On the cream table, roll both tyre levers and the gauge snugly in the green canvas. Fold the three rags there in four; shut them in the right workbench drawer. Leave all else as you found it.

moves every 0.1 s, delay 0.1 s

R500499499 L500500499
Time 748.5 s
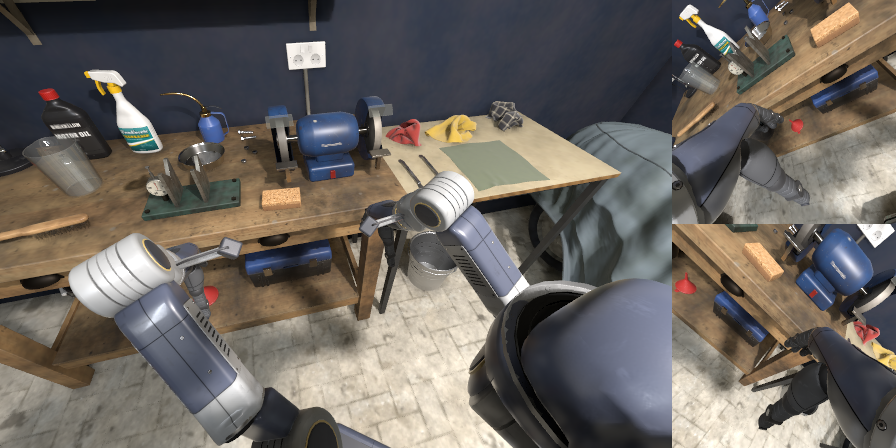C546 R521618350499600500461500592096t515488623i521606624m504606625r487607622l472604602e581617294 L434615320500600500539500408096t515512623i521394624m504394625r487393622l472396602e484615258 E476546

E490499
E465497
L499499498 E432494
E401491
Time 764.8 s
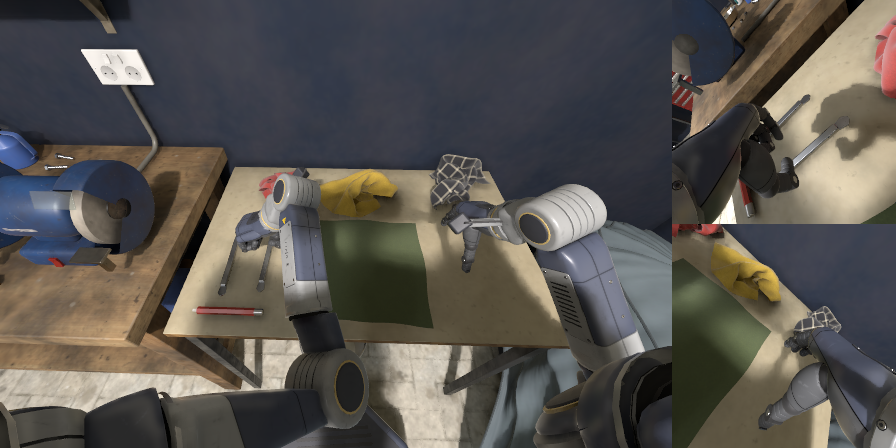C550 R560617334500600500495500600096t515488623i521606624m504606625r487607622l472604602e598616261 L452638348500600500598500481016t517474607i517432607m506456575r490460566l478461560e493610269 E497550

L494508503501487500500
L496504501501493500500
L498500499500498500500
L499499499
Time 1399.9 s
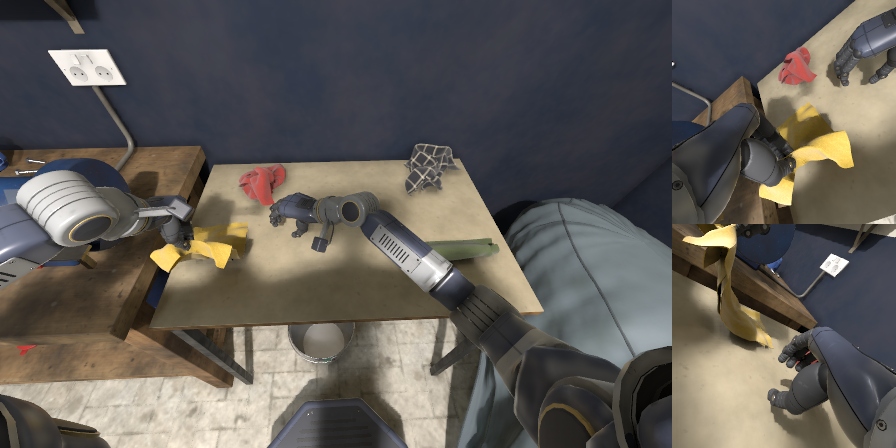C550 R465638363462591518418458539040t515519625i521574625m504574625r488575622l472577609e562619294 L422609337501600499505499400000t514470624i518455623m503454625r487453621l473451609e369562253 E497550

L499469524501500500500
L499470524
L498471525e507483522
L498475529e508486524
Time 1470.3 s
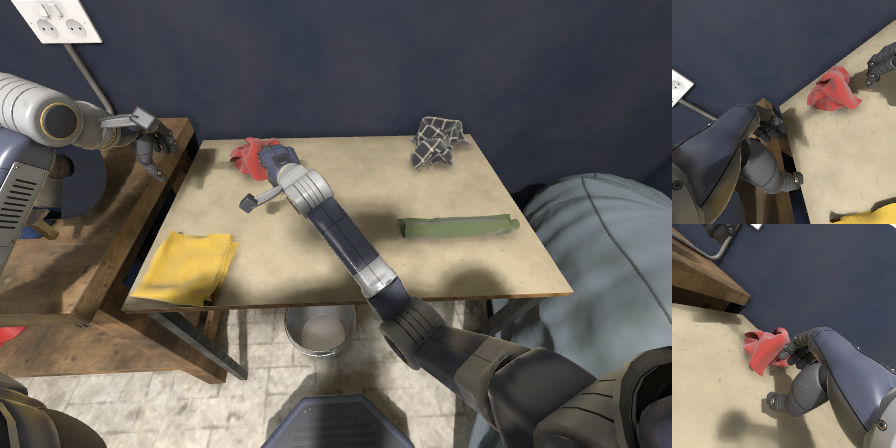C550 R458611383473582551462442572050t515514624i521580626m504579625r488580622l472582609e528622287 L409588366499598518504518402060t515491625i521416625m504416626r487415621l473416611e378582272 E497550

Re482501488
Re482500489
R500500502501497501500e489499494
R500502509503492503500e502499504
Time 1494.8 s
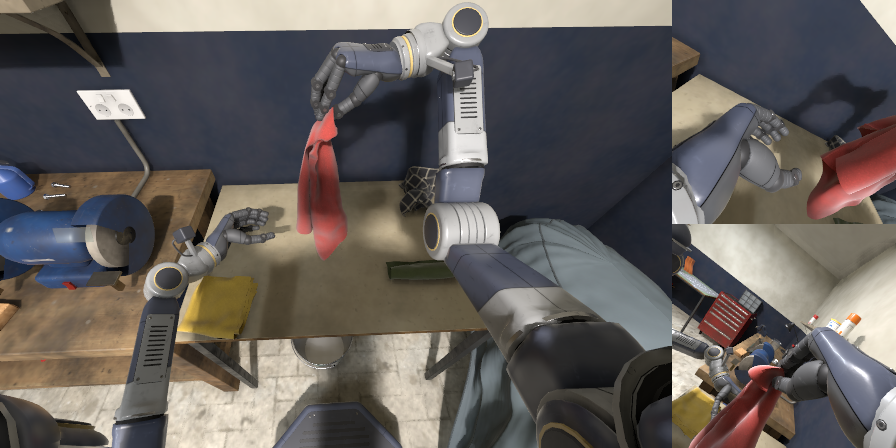C550 R493558358437577485425436483000t515537625i520551626m505551626r488547622l472549609e546587317 L455628355589530534535500406050t515486625i521421625m504421625r487420621l472419609e425635238 E497550

R508504493501493498500e508493503 L507500500500513500500
R509505493501492497500e510493502 L507500501501515500500
R509506493501492497500e508493502 L507500500501515500500
R509505492501492498500e507494502 L508499500500515500500
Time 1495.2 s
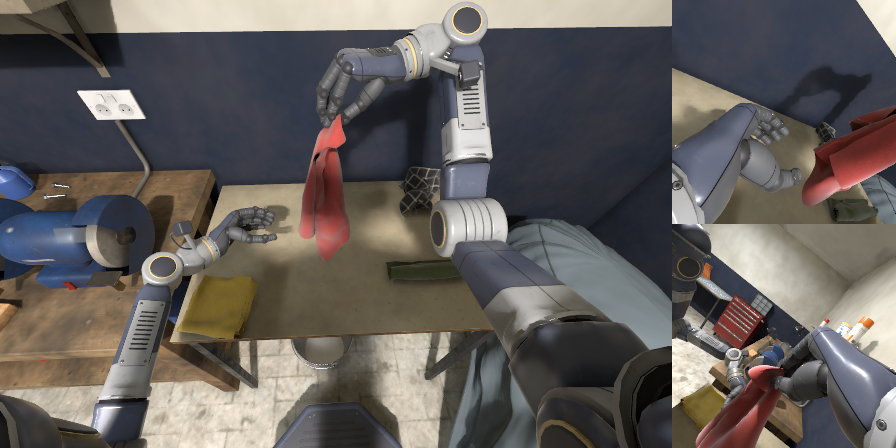C550 R496561355442579480425439474000t515537625i520551626m505551626r488547622l472549609e549585318 L458629355594530515516500401050t515486625i521421625m504421625r487420621l472419609e412631244 E497550

R510504492501492498500e507493502 L509499500500515501500
R510505492501491498500e512492502 L509500500500515501500
R509505493501491498500e519489502 L509500500500515500500
R509505494501493498500e520490501 L510499500500513500500
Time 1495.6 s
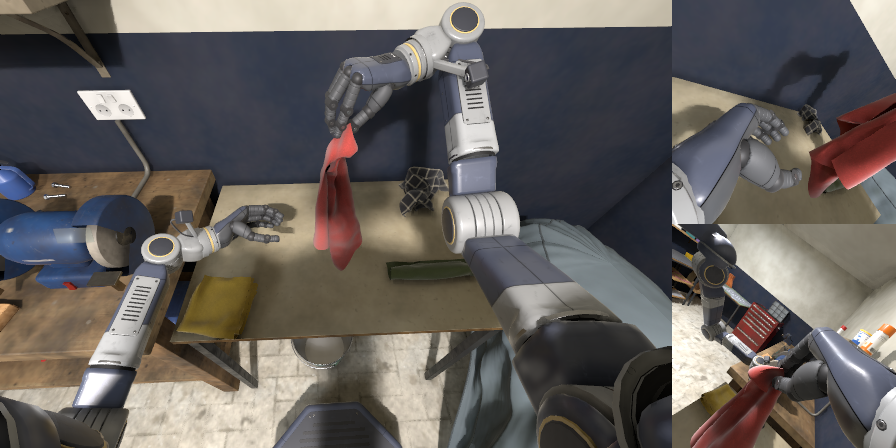C550 R500563352448581474428441463000t515537625i520551626m505551626r488547622l472549609e555582318 L462629355595531493493500400050t515486625i521421625m504421625r487420621l472419609e405625255 E497550

R508503494501494498500e519489500 L510499499501511500500
R508503493501494499500e518488501 L510500499501511500500
R508503493501493499500e517486500 L511501499500511500500
R507504494501493499500e517484499 L511501499500510500500
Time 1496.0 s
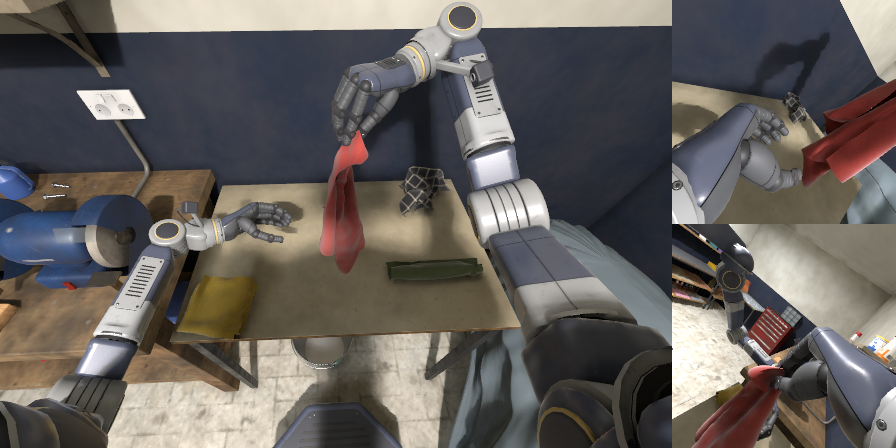C550 R504565349452583470430444455000t515537625i520551626m505551626r488547622l472549609e563577318 L466629354592531477475501403050t515486625i521421625m504421625r487420621l472419609e403621264 E497550

R507504494501494498500e516483499 L511501498500510500500
R507504494501494498500e514480500 L512501498500511500500
R507503493501493499500e512480499 L512500499500511500500
R507503493501493499500e511477499 L511500499500511500500
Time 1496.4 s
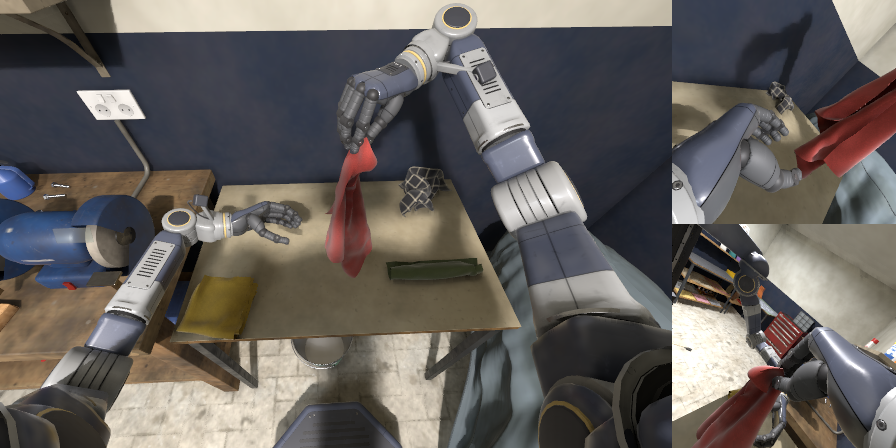C550 R507567347458584467434446447000t515537625i520551626m505551626r488547622l472549609e570569318 L471629353586530460458501409050t515486625i521421625m504421625r487420621l472419609e403618272 E497550

R507504494501494499500e510476499 L510501498500510500500
R505502496500497499500e505485499 L506500498500506500500
Re501494499
hold
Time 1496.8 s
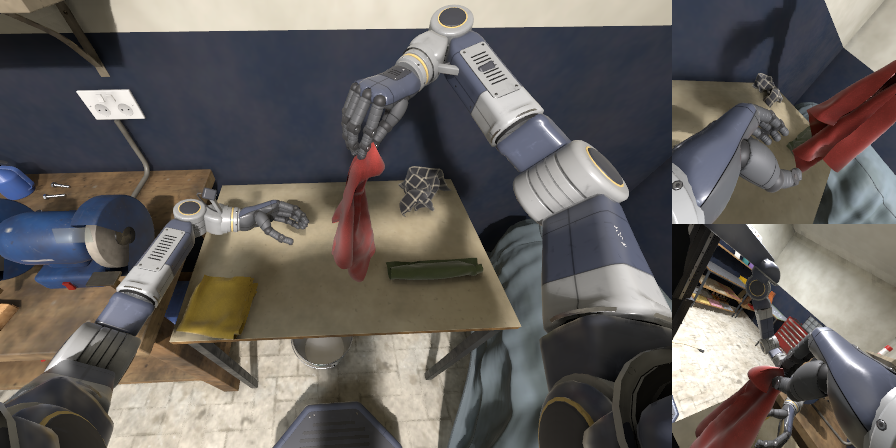C550 R508568346460585465436447444000t515537625i520551626m505551626r488547622l472549609e574563317 L473630353583530454451500413050t515486625i521421625m504421625r487420621l472419609e404615277 E497550

hold
hold
L501499499
hold
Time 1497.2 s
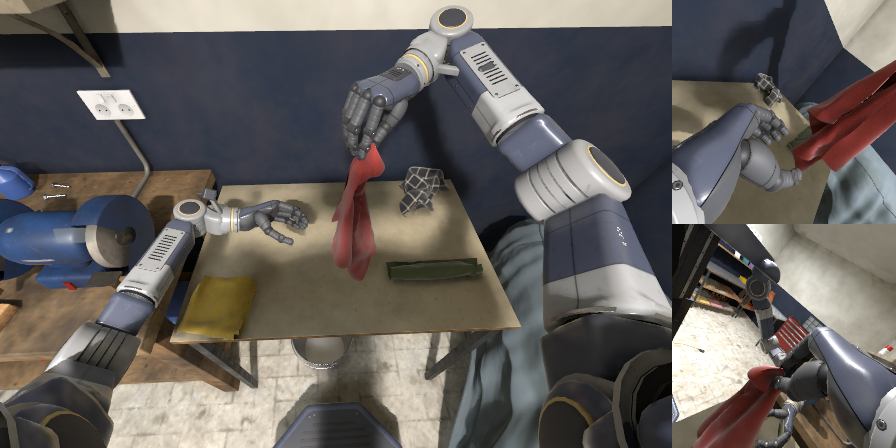C550 R508568346460585465436447444000t515537625i520551626m505551626r488547622l472549609e574563317 L473630353583530454451500413050t515486625i521421625m504421625r487420621l472419609e404615277 E497550

hold
hold
hold
hold
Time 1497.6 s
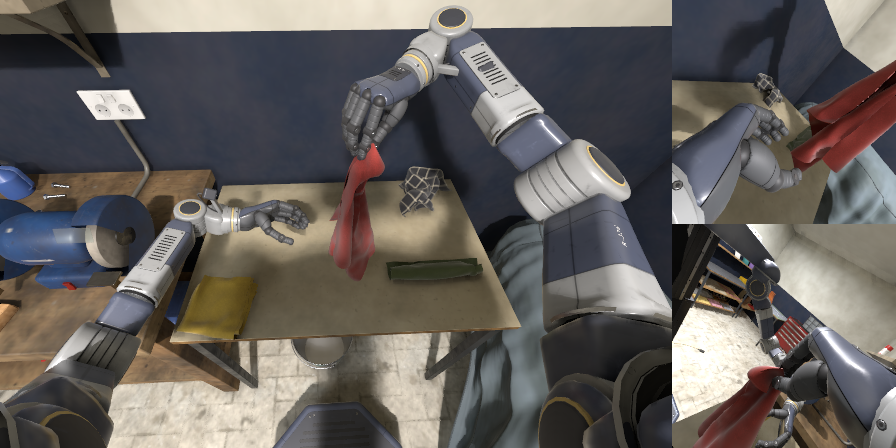C550 R508568346460585465436447444000t515537625i520551626m505551626r488547622l472549609e574563317 L473630353583530454451500413050t515486625i521421625m504421625r487420621l472419609e404615277 E497550

hold
hold
hold
hold
